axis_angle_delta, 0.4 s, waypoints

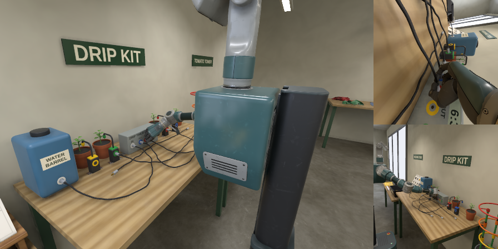R 676 -330 44, 66 8 -74, -8 100 3, 0, tips 23 39 104, 22 57 105, 7 45 63, -10 43 56, -22 42 51. Base. Camera -75 457 513, 48 -82 -31, -86 -51 2

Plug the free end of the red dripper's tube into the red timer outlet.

position: -0.2 -0.1 0.3; rotation: 0.14 -0.43 -0.89 0.6; gripper: 0.3; thumb: -0.5 -0.7 0.2; index: -0.3 0.6 0.2; middle: 0.0 -0.1 0.8; ring: 0.0 -0.3 0.6; little: 0.1 -0.3 0.5
base: 0.0 0.0 0.1
